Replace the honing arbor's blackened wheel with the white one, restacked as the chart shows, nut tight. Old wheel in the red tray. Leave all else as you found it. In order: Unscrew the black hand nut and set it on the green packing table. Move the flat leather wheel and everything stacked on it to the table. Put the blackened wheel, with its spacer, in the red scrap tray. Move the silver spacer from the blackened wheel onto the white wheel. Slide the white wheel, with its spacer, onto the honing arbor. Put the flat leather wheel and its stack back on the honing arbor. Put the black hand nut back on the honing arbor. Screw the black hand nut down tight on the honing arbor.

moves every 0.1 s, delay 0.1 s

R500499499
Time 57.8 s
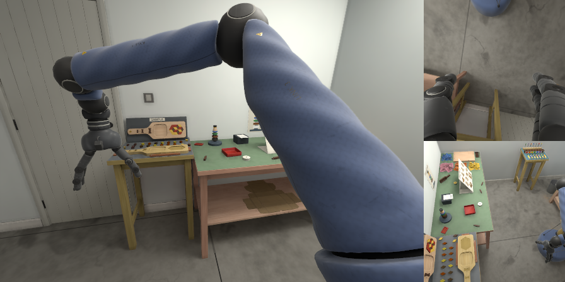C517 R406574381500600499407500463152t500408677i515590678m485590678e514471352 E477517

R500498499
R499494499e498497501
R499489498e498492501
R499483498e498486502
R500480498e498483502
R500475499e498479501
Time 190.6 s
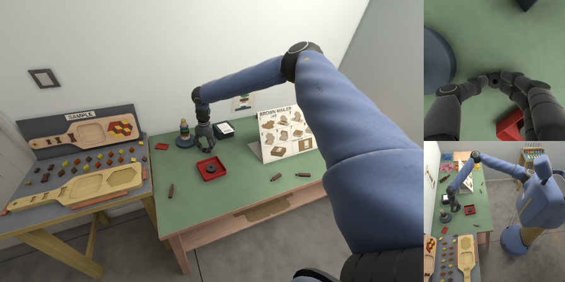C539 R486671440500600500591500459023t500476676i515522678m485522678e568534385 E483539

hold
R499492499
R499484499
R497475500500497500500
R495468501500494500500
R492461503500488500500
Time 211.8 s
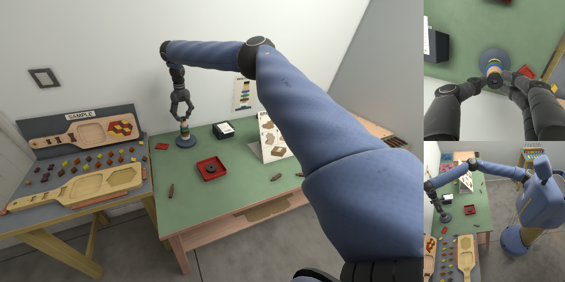C539 R455628463500600500404500472023t500475676i515522677m485521678e532530385 E483539

R499500497500549500500e494505500
R499500497500548500500e494504500
R499500497500548500500e494504500
R499500497500548500500e494505500
R499500497500548500500e494505500
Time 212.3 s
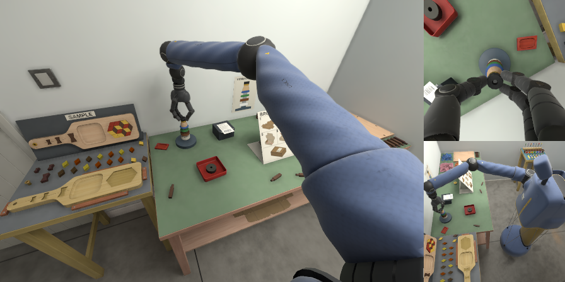C539 R455628463500600500417500556023t500475676i515522677m485521678e532530385 E483539

R499499497500548500500e494504500
R499498497500548500500e494503500
R498498497500548500500e493501499
R498498497501548500500i500495499
R498497498501536500500t500503499i500497499m500497499e493503500
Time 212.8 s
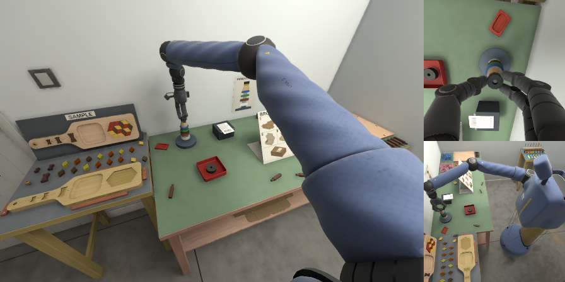C539 R455627462500600500481500598024t500476676i515522678m485521678e532530385 E483539

R499497498500517500500t500499500i500500499m500500499e492496498
R499496498500504500500t500498500i500502500m500502500
Rt500497500i500503500m500503500
R499497498500487500500t500496500i500504500m500503500
R500498498500467500500t500498500m500503500
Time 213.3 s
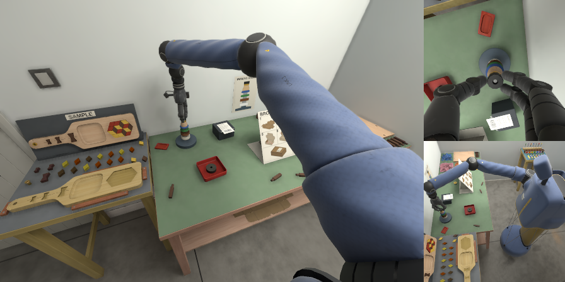C539 R455627462500600500490500599031t500472676i515525678m485525678e532528385 E483539

R500499499500453500500t500499500i500503500m500504500
R500499499500448500500t500499500i500502500e491489496
R500498499500447500500
R500498499500447499500t500499500i500501500m500501500
R500498499500447500500m500501500
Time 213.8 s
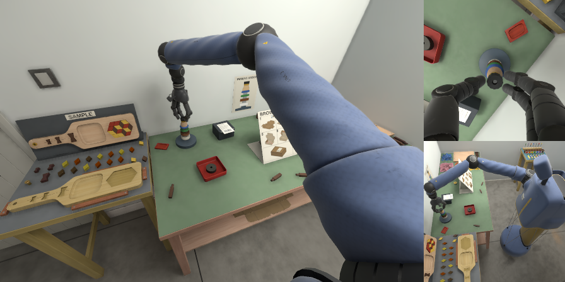C539 R455627462500600500415500553036t500470676i515529678m485528678e530521383 E483539

R500499499500447500500t500499500e490489495
R500498499500446500500
R499498498500447500500
R499498499500447500500
R500498499501447500500e488486494
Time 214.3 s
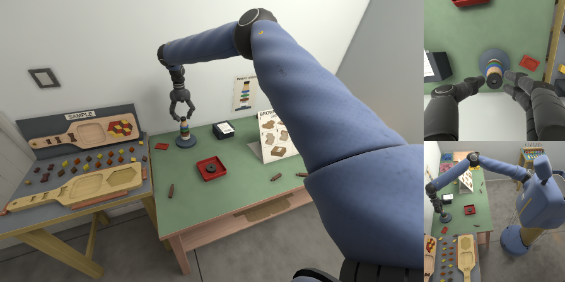C539 R455627463500600499408500460037t500469676i515529678m485529678e527513380 E483539

R500498499501447500500
R499498498500447500500
R499499499500446500500
R499498499500446500500e484487491
R499498499500448500500
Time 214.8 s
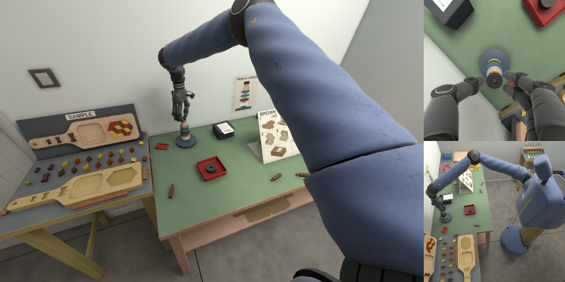C539 R455627463500600499482499402037t500469676i515529678m485529678e522503375 E483539

R499497498501450500500
R499499498501451500500
R500498499500452500500
R500499499500452500500
R499499498500452500500
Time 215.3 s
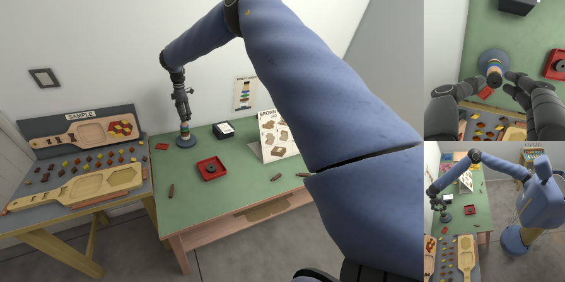C539 R455627463500600500565500424037t500469676i515529678m485529678e519500373 E483539

R499498498500452500500
R499498497500452500500
R499499498500451500500
R499499498500451500500
R499499498500452500500
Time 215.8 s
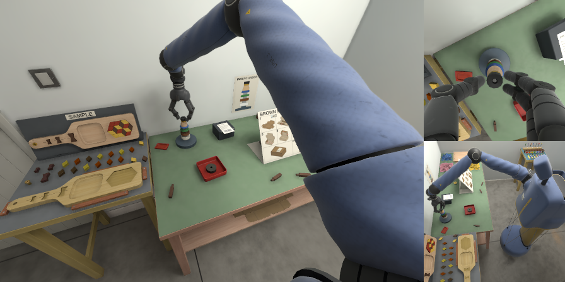C539 R455627462500600500599500511037t500469676i515529678m485529678e519500373 E483539

R500498498500452500500
R500498498500452500500
R500498498500451500500
R500499498500451500500
R500499498500456500500
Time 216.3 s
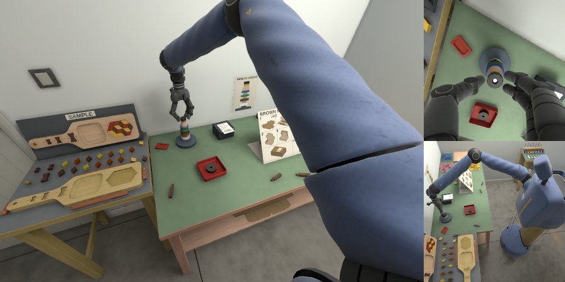C539 R455627462500600500562500579037t500469676i515529678m485529678e520500373 E483539

R499499498500473500500
hold
hold
R500498499
hold
hold
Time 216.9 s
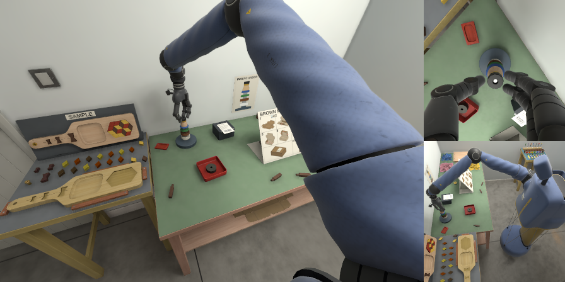C539 R455627462500600500541501591037t500469676i515529678m485529678e520500373 E483539

Rm500499500
R499499498t500504500i500495500m500495500e497508503
R499499498501501499500e497510504
R499499499501502499500t500504500m500495500e497509503
R499499499500502500500t500504500i500495500m500495500e496507502
R500498499500502500500t500504500m500495500e496507502
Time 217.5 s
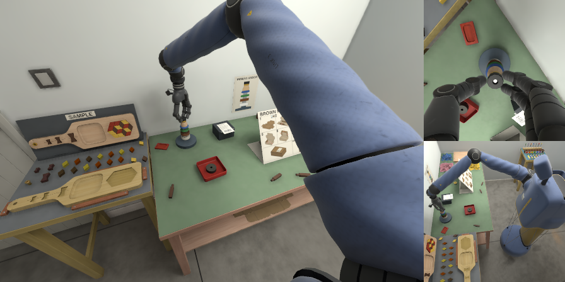C539 R455627462500600500543500590028t500473676i515524678m485524678e520501374 E483539

R500498498500505500500t500499500i500495500m500495500e497507502
R499499498500522500500t500502499i500499499m500499499e501514506
R499500499500541500500t500505498i500497498m500497498e506525511
R499501499500551500500t500508498i500495498m500495498
R500501499500553500500m500494498
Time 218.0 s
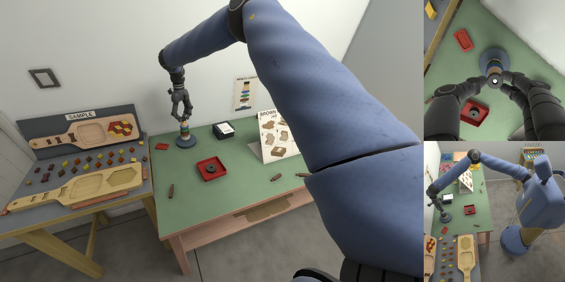C539 R455627463500600500575500566025t500475676i515522677m485522678e524507377 E483539

R499501498500554500500
R499500498500554500500
R500501499500553500500
R500501498500552500500
R500500498500553500500
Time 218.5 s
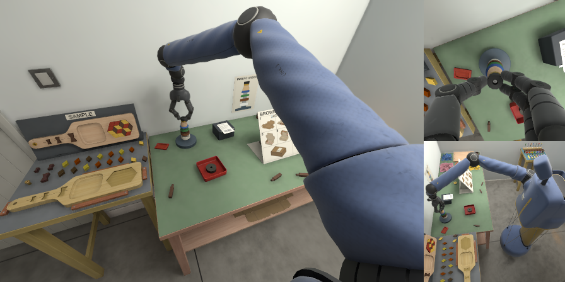C539 R455628463500600500597500476024t500475676i515522677m485522678e528516381 E483539

R500500499500553500500
R500501498500553499500
R499500498500553499500
R499501498500553500500
R500500498500553500500
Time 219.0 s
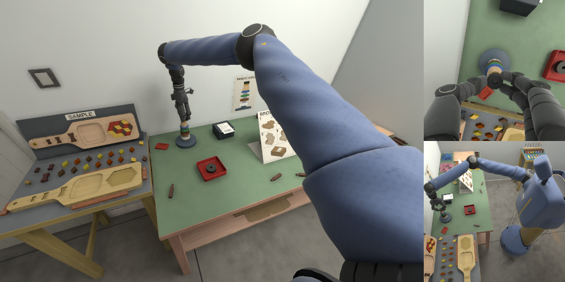C539 R455627463500600500535500407024t500475676i515521677m485522678e530525384 E483539

R500500498500553500500
R500501498500553500500
R500501498500551500500e495513502
R500500498500549500500e495506500
R499500498501548500500e494503500
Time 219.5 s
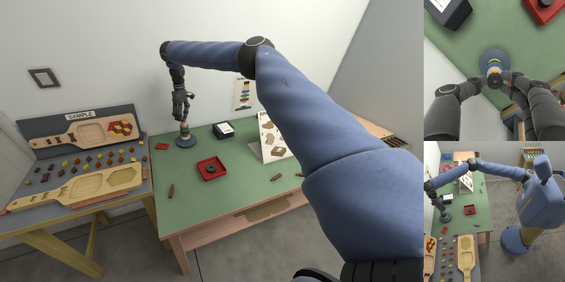C539 R455628463500600500445500416024t500475676i515521677m485522678e531530385 E483539

R499500498501548500500e495505500
R499500498500548500500e493506500
R499500498500548500500e493506500
R499500498500548500500e495503499
R499500498500548500500e496505499
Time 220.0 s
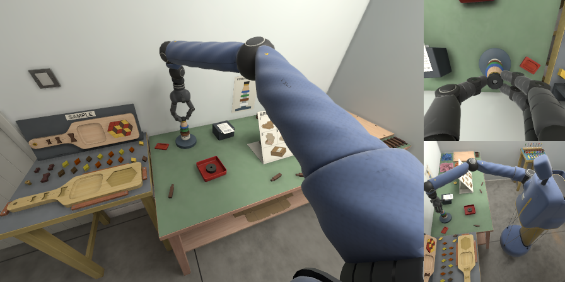C539 R455628463500600500401500489024t500475676i515521677m485522677e532531385 E483539

R499500498500548500500e495504499
R499500498501549500500e495504500
R499500498501548500500e496504500
R499500498500548500500e495504499
R499499498500548501500e494502500
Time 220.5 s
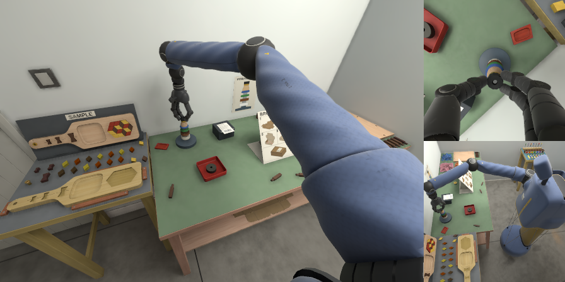C539 R455628463500600500427500569024t500475676i515521677m485522678e532530385 E483539

R499498498501549500500e495504500
R499498498501549500500t500506498i500496499m500496499e495503500
R499497498500536500500t500503499i500498499m500498499
R499497498500517500500t500499500i500501500m500501500e493498498
Rt500498500i500501500m500501500
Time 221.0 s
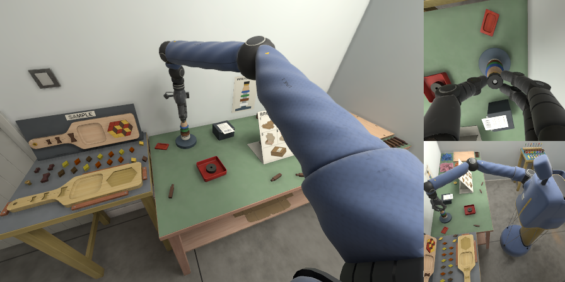C539 R455628462500600500495500600025t500475676i515522678m485523678e532530385 E483539

R499496498501499500500t500497500i500503500m500503500
R500498498500485500500t500496500i500504500m500504500
R500498499500465500500t500497500
R499499499500452500500i500504500m500503500e492492497
R500498498500448500500t500499500m500502500
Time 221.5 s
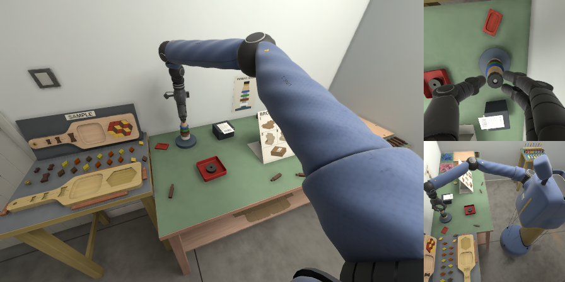C539 R455627462500600500464500593034t500470676i515526678m485527678e531526384 E483539

R500498499500447500500m500502500
R501499499500447500500e491489496
R500498499500447499500i500501500
R500497499500446499500
R499498499500446500500
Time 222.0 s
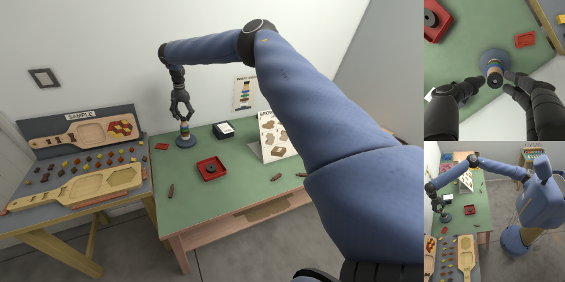C539 R455627462500600500403500524037t500470676i515529678m485529678e529518382 E483539

R499499499500447500500e489488494
R500499499500447500500
R499497499500447500500
R499498498500447500500
R499498498500447500500e485486492
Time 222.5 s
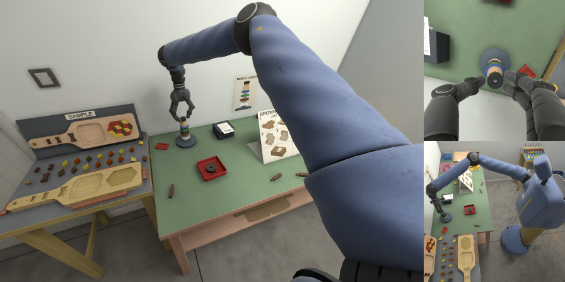C539 R455627463500600500433500426037t500470676i515529678m485529678e525509378 E483539

R499499499500447500500
R499498499501447500500
R499498499501448500500
R500497499500450500500
R499499498500451500500
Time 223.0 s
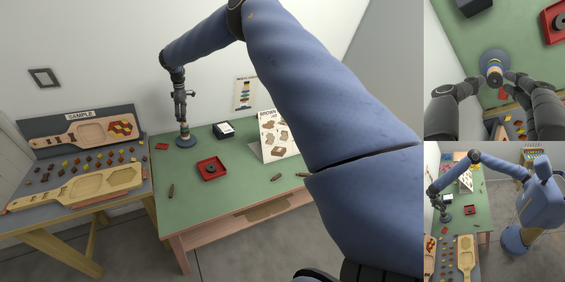C539 R455627463500600500512500401037t500470676i515529678m485529678e519500374 E483539

R499499498500452500500
R500499498500452500500
R499498498500452500500
R499498498501452500500
R499498498501452500500
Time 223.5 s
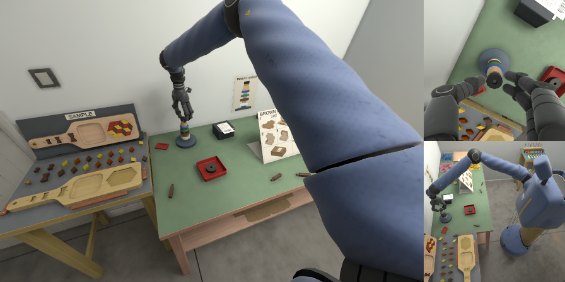C539 R455627463500600500589500454037t500470676i515529678m485529678e519500373 E483539

R500498498500452500500
R499499498500451499500
R499499498500451499500
R499499498500452500500
R500498498500452500500
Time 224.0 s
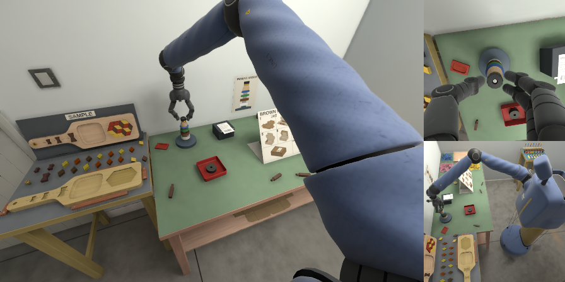C539 R455627462500600500595500531037t500470676i515529678m485529678e520500373 E483539

R500498498500452500500
R500499498500451499500
R500499498500457499500
R499499498500475500500
hold
